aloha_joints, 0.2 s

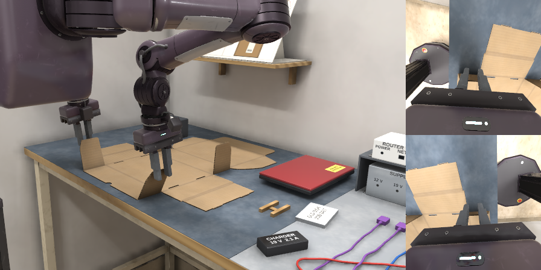R joints 89 30 -114 128 -73 -22 102, 313 -103 880, 12 -3 -99, -99 11 -12, 20. L joints 86 75 -112 131 -66 -23 52, 332 276 880, 13 1 -99, 99 1 13, 20. Torso joints 768. Base. Camera -324 -821 1239, 71 65 -26, 68 -73 2
[1.505, 1.316, -1.957, 2.283, -1.155, -0.408, 0.906, 0.18, 1.557, 0.523, -1.998, 2.232, -1.270, -0.386, 1.787, 0.19, 0.768, 0.000, 0.000, 0.000]

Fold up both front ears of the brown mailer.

[1.522, 1.163, -1.949, 2.311, -1.213, -0.398, 1.111, 0.18, 1.607, 0.370, -1.998, 2.176, -1.242, -0.308, 1.888, 0.19, 0.768, 0.000, 0.000, 0.000]
